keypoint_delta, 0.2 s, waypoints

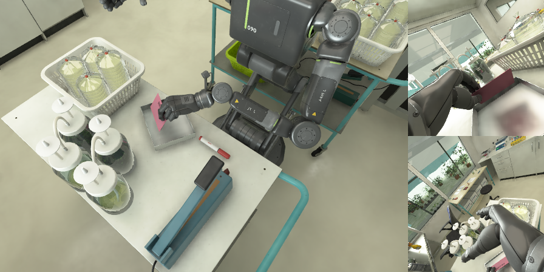R -212 386 649, -19 39 -90, -95 16 27, 96, tips 15 -12 123, 21 106 124, 4 106 125, -13 107 122, -28 104 102. L -147 748 542, -60 79 -13, 76 62 20, 0, tips 15 -39 124, 24 -54 125, 6 -52 125, -10 -43 56, -22 -42 51. Camera 1675, -1 85 52, 100 1 0

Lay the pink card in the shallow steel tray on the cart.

R500500500500500500500500500 L499537501504503500497498498t500492497i499504498m499504498r500500500l500500500
